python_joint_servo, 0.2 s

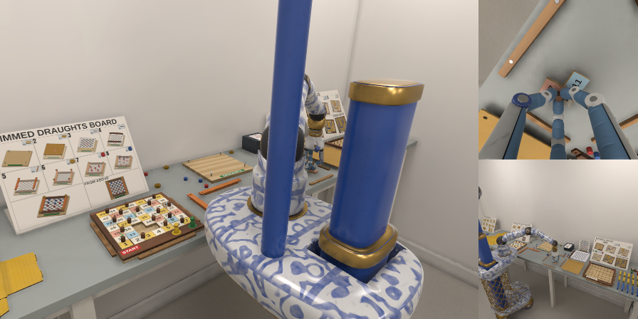R joints 54 67 -22 58 24 59 -89, 325 -551 25, 0 0 -100, 97 23 0, 7, tips 0 -11 146, 10 6 146, -10 6 146. Torso joints 552. Base. Camera -388 562 542, 68 -64 -36, -67 -74 3
arm.servo_j([0.941, 1.166, -0.387, 1.012, 0.411, 1.033, -1.553])
arm.gripper.move(0.007)
arm.move_thumb(0.000, -0.011, 0.146)
arm.move_index(0.010, 0.006, 0.146)
arm.move_middle(-0.010, 0.006, 0.146)
torso.move(0.552)
base.move(0.000, 0.000, 0.000)

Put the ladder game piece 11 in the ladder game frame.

arm.gripper.move(0.000)
arm.move_thumb(0.000, 0.000, 0.140)
arm.move_index(-0.002, -0.002, 0.138)
arm.move_middle(0.002, -0.002, 0.138)
